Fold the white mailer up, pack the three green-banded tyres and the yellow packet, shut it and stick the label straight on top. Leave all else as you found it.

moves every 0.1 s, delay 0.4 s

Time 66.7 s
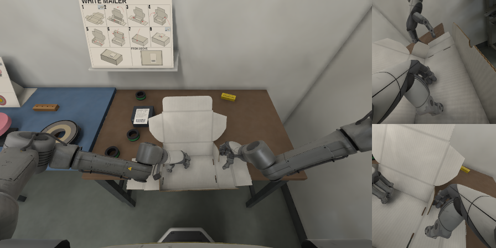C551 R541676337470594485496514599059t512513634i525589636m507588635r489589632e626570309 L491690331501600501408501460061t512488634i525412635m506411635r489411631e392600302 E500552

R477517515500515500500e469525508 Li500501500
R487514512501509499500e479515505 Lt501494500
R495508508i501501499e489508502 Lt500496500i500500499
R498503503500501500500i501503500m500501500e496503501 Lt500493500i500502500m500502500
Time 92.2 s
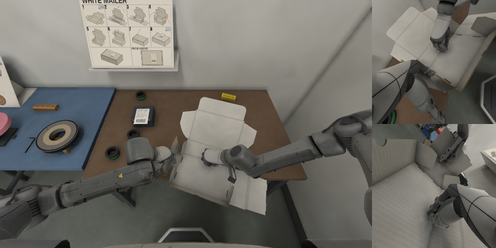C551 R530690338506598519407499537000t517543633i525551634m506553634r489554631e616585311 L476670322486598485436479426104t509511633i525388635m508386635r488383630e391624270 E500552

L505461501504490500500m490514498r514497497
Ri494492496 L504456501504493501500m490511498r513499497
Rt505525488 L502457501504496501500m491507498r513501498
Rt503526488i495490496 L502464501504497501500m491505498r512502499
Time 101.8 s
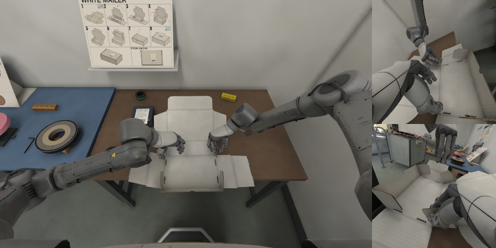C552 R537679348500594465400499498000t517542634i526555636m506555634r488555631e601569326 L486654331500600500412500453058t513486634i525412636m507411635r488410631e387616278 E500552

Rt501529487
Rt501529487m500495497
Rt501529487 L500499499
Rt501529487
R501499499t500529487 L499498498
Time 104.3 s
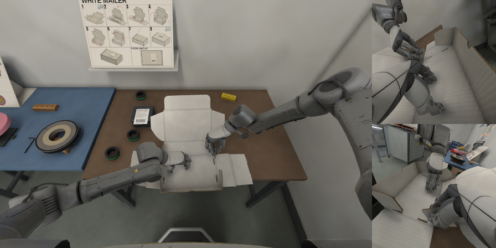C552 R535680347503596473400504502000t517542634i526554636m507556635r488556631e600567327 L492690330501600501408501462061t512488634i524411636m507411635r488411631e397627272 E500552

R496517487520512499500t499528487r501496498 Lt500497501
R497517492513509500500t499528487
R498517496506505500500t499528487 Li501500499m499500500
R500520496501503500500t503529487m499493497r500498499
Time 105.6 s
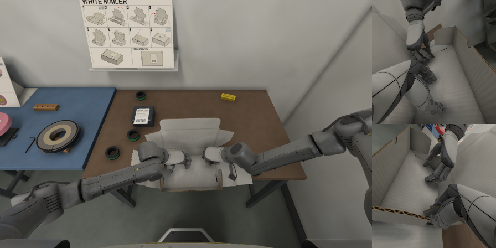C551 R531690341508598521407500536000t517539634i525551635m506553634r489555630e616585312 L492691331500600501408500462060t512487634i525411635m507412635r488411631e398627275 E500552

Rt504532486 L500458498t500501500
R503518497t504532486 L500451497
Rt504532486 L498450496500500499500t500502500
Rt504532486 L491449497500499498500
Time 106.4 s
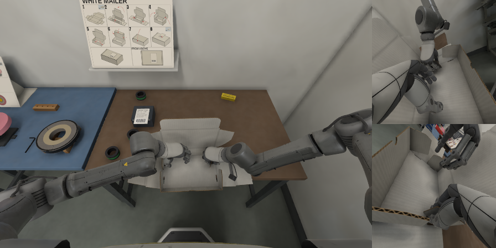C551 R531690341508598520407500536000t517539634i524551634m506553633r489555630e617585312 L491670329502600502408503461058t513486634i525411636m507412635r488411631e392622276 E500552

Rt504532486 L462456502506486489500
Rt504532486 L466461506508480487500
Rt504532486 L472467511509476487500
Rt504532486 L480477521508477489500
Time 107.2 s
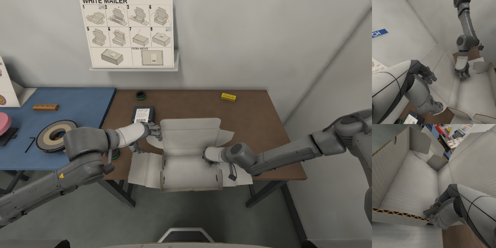C551 R531690341508598520407500536000t517539634i524551634m506553633r489555630e617585312 L467632330524595522428532439059t512487634i525411636m507412635r488411631e370611252 E500552

Rt504532486 L506529509500500500500
Rt504532486 L505526502500508500500
Rt504532486 L505517502500517500500
Rt504532486 L505509505500525501500
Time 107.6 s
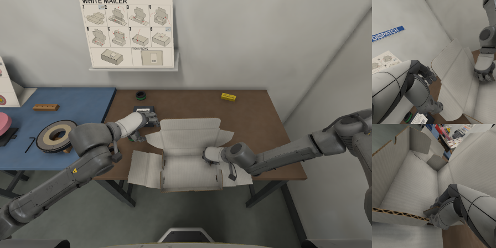C551 R531690341508598520407500536000t517539634i524551634m506553633r489555630e617585312 L465632345526591532442542430059t512487634i525411636m507411635r488411631e377619251 E500552

Rt504532486 L504504507499529501500e464424560
Rt504532486 L502500508498527501500e473419563
Rt504532486 L499498508498521501500e487426556
Rt504532486 L498498509499518501500e498445544
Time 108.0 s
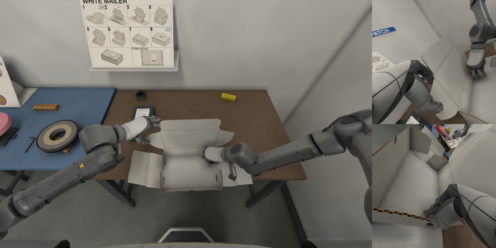C551 R531690341508598521407500536000t517539634i524551634m506553633r489555630e617585312 L467641346530591529434542437059t512487634i524411636m507412635r488411631e375616255 E500552

Rt504532486 L499498509499519501500i501500499e508472534
Rt504532486 L503498509499522501500t500501499e515497527
Rt504532486 L505496508499521500500i501500500e517508521
Rt504532486
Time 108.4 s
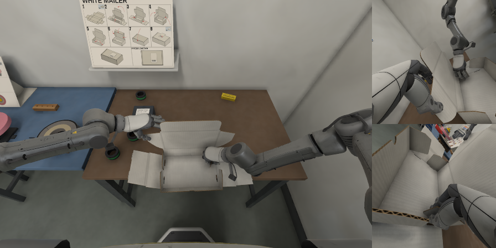C551 R531690340508598520407500536000t517538634i524551634m506553633r489555630e617585312 L468642348537592515414540468059t512487634i524411636m507412635r488411631e364587277 E500552

Rt504532486 L502497501500501500500
R504518496500500500500t504532486 L500499497500491501500
Rt504532486 L499500495501485501500
Rt504532486 L498500495501483500500
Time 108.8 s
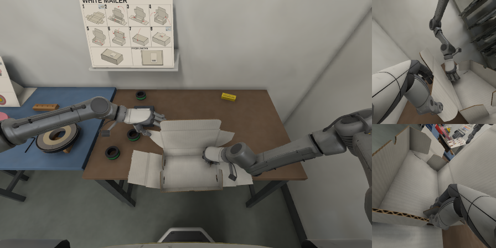C551 R531690340508598520407500536000t517538634i524550634m506553633r489555630e617585312 L469642351539592504408539491060t512487634i525412635m507412635r488411631e368582288 E500552

Rt504532486 L499500495501484499500e490500484
Rt504532486 L502499494501485498500t500499501e494528471
Rt504532486 L503500492501481498500e502561452
Rt504532486 L501501492501475499500e514583437
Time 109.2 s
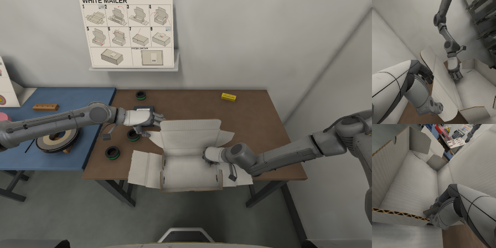C551 R531690341508598521407500537000t517538634i524551634m506553633r489555630e617585311 L468642350537592509410539478060t512488633i525411635m507412635r488411631e366579287 E500552

Rt504532486 L497494493501474499500
Rt504532486 L494480496501478500500e517547459
Rt504532486 L494472499502484500500e509521479
Rt504532486 L496474500501490500500e504509492
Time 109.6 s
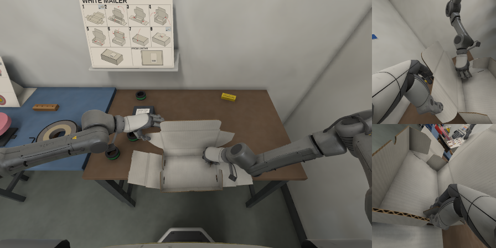C551 R531690340508598521407500536000t517538634i524551634m506553633r489555630e617585311 L468641347536592519420540456059t512487634i525411635m507412635r488411631e364589275 E500552

Rt504532486 L498483500500494500500e502504497
Rt504532486 L499492501e501502499
Rt504532486 Le501501500
Rt504532486
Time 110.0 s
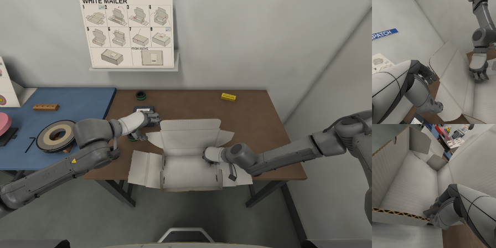C551 R531690341508598521407499536000t517539634i524551634m506553633r489555630e617585312 L466634346530591529434542437059t512487634i525411635m507412635r488411631e370609258 E500552

Rt504532486
Rt504532486
Rt504532486
Rt504532486 L502501502
Rt504532486
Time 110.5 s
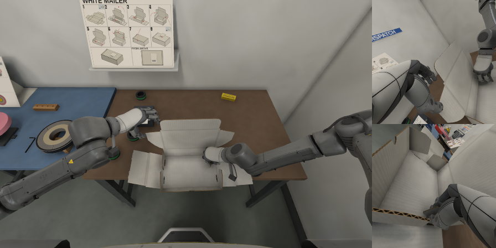C551 R531690341508598521407500536000t517539634i524551634m506553633r489555630e617585311 L465630346529591530438542434059t512487634i525411635m507412635r488411631e371610258 E500552

Rt504532486
Rt504532486
Rt504532486
Rt504532486
Rt504532486 L502500501e492487508
Rt504532486 Le482469516
Rt504532486 Le479459521
Rt504532486 L500500500500500500500e481458521
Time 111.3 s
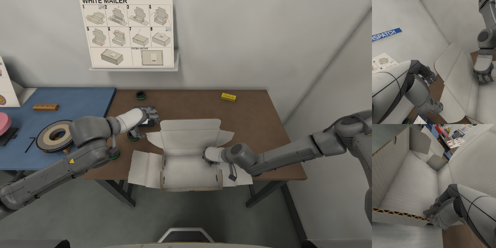C551 R531690341508598521407500536000t517539634i524551634m506553633r489555630e617585311 L465630347529591530438542434059t512487634i525411635m507412635r488411631e371610258 E500552

Rt504532486 Le485459521
Rt504532486 Le489461521
Rt504532486 Le493463521
Rt504532486 L500501499t500503499i500498500m499497500r500498500e495468517
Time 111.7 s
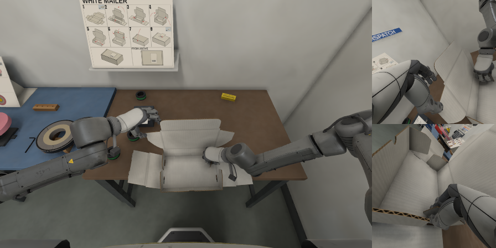C551 R531690341508598521407500536000t517538634i524550634m506553633r489555630e617585311 L465630347528591530438542434059t512487634i525411635m507412635r488411631e365600263 E500552

Rt504532486 L498501493499501500500t499506499i500494500m499494500r500494500e494478505
Rt504532486 L495501483498502501500t499509500i500491500m500491500r500491500e492488492
Rt504532486 L488502468498503502500t498510500i500490500m500490500r500490500e487489477
Rt504532486 L484505457t498511500i500490500m500490500r500490500e484492464
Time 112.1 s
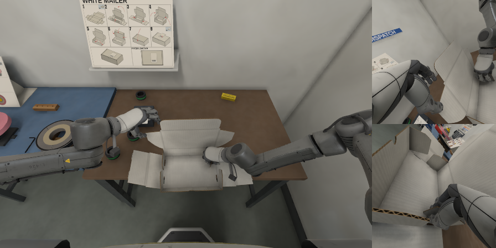C551 R531690341508598521407500536000t517539634i524551634m506553633r489555630e617585311 L465630347528591531438542434059t512487634i525411635m507411635r488410631e360584272 E500552

Rt504532486 L485516454502496499500t498510500i499490500m500490500r500490500e489516448
Rt504532486 L490527458505488497500t498510499i499490499m500489500r500490500
Rt504532486 L497535470507481495500t499507499i500494500m500492500r500493500
Rt504532486 L502538482510477494500i500497500r500496500
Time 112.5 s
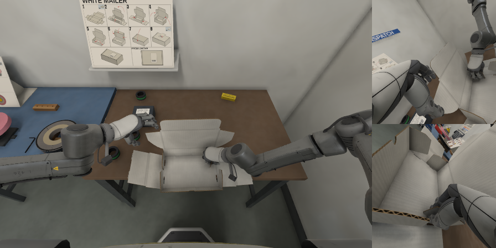C551 R531690340508598521407500536000t517539634i524551634m506553633r489555630e617585311 L461630337528592529435540435081t511497634i525400635m506400635r488400631e357577268 E500552

Rt504532486 L504539488512475494500i500499500e552580418
Rt504532486 L504537487513475494500e565570414
Rt504532486 L503535483515477495500e568552418
Rt504532486 L501534478517479496500e556531438
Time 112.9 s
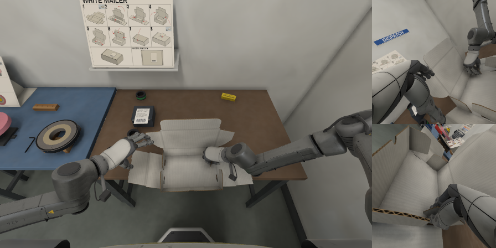C551 R532690341508598521407500537000t517539634i524551634m506553633r489555630e618585312 L458641322526587541451549428104t509509633i525388635m506388635r488388631e357592244 E500552

Rt504532486 L500532473519481496500e536516464
Rt504532486 L500530470521483496500e526512482
Rt504532486 L500530472523484497500e526516495
Rt504532486 L500532478522485498500e533522504
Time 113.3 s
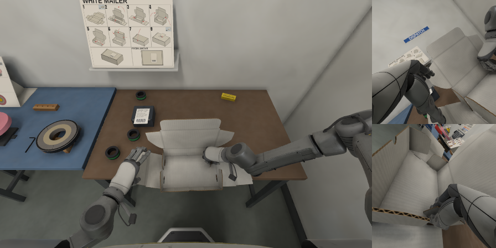C551 R531690341508598521407499536000t517539634i524551634m506553633r489555630e617585312 L458655317514575565481567428104t509510633i525389635m506387635r488387631e381621210 E500552

Rt504532486 L501533491520485500500e541527511
Rt504532486 L502531504516486501500
Rt504532486 L502520517510489501500
Rt504532486 L501508526505493501500
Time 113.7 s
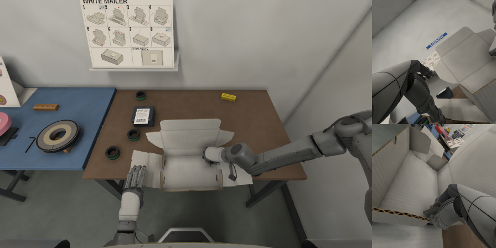C551 R531690341508597521407499537000t517539634i524551634m506553633r489555630e617585312 L457667305499549587499587451104t509510633i525389635m506387635r488387631e395627201 E500552

Rt504532486 L500502526502495501500
Rt504532486 L500499521501497501500
Rt504532486 L501496512501498501500
Rt504532486 L503492505501499500500
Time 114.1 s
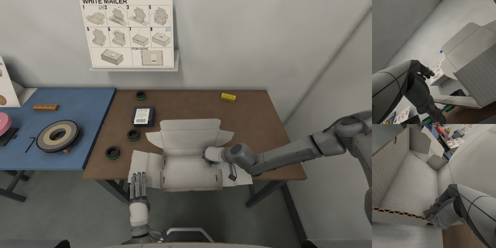C551 R531690341507598521407499536000t517539634i524551634m506553633r489555630e617585312 L457676308483530594505596471104t509510633i525389635m506387635r488387631e410637207 E500552

Rt504532486 L504489501501501499500
Rt504532486 L504487501501502498500
Rt504532486 L506482501502501497500
Rt504532486 L509477501502501496500
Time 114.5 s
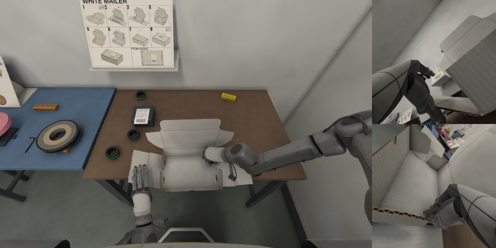C551 R531690341508598521407499536000t517539634i524551634m506553633r489555630e617585312 L457675315479527594505596473104t509510633i525389635m506387635r488387631e414640213 E500552

Rt504532486 L514477501502501495500
Rt504532486 L517481501501502493500t500498500
Rt504532486 L517487502498502490500e510502493
Rt504532486 L514492504495501488500
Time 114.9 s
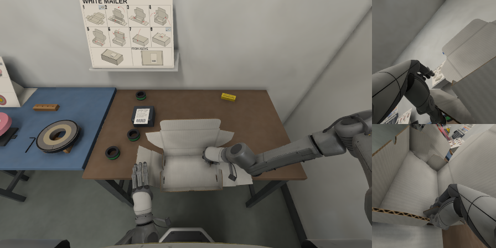C551 R531690341508598521407499536000t517539634i524551634m506553633r489555630e617585312 L458670315481526595507597475104t509511633i525389635m506387635r488387631e413640213 E500552

Rt504532486 L509496503496500492500
Rt504532486 L504498501499500497500
Rt504532486 Lt500497500
Rt504532486
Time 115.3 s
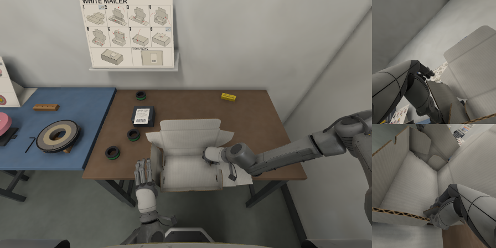C551 R531690341508598521407499536000t517539634i524551634m506553633r489555630e617585312 L465662315487529595519595474104t509510632i525389635m506387635r488387631e414640210 E500552

Rt504532486 L501501502499501499500t501496501
Rt504532486 L501503505492502496500
Rt504532486 L500506508485503493500
Rt504532486 L500510508481503494500
Rt504532486 L501512506480503498500
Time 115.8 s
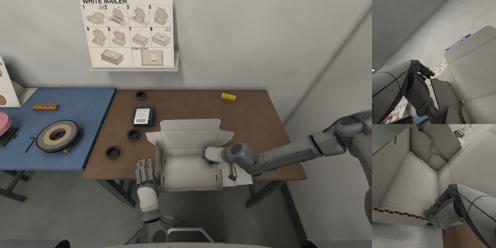C551 R531690341508598521407499536000t517539634i524551634m506553633r489555630e617585312 L467661316489531594524593472104t509509632i525389635m506387635r488387631e417640209 E500552

Rt504532486 L503512497480503503500
Rt504532486 L506509486480503507500t500501500
Rt504532486 L513500475479503511500
Rt504532486 L520492471481502513500t500501500
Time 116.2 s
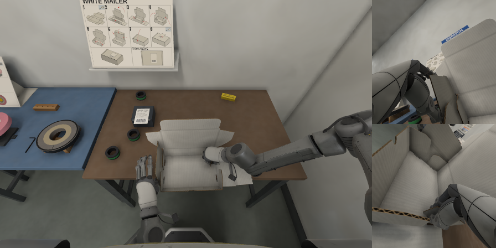C551 R531690341508597521407499537000t517539634i524551634m506553633r489555630e617585312 L467664318495549587529584455101t509506633i525389635m506387635r488387631e416639206 E500552

Rt504532486 L523494481491500510500t499504500i501498499
Rt504532486 L522501495501497505500i501497499
Rt504532486 L520505510t500503500
Rt504533486 L521507521i503497499
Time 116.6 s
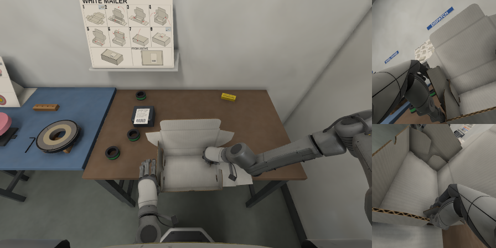C551 R531690341508598521407500536000t517539634i524551634m506553633r489555630e617585312 L468668314495570571522571433101t509505633i524389635m506387635r488387631e422636195 E500552

Rt504533486 L523508523496504501500i506499500e513512523
Rt504534486m500497498 L524511521492507502500i510502501e506511524
Rt504535485 L524514519487509503500i514505503m502501500e503510524
Rt505537485 L524517518483512504500i517508505m502502501e502510526
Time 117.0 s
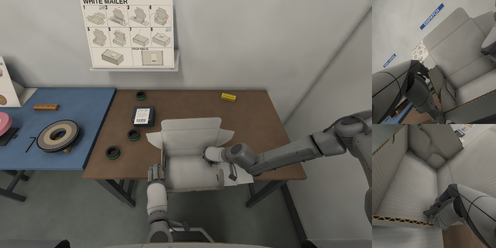C551 R532690342508597521407500537000t517538634i524550634m506553633r489555630e617585312 L476667308486576564517566426104t509510633i519388635m506387635r488387631e433637192 E500552

Rt505540484i497489495m500498500 L524519517478515506500i519511506m503503501e496511533
R502502503500500501500t506542484 L501499499504497502500t500499500i520516507m504505501r501501500e503498494
Rt506543483i497489494 Li516517506
R502503504501501502500t505538484i496484492m500498499 Li506509502m501501500
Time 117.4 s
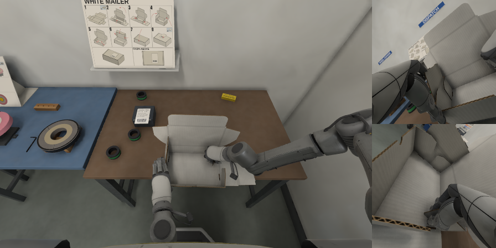C551 R535690344511597522407502537000t516533636i524547633m506549631r489554630e618584313 L481667315493578562519562424104t509510633i512379630m502385634r488387631e433640200 E500552

Rt505538484i496485493 Li503502500
Rt505537484 Li502497499
Rt505537484 Li499494498m501500500
Rt505538484 Lt500498501i498492498
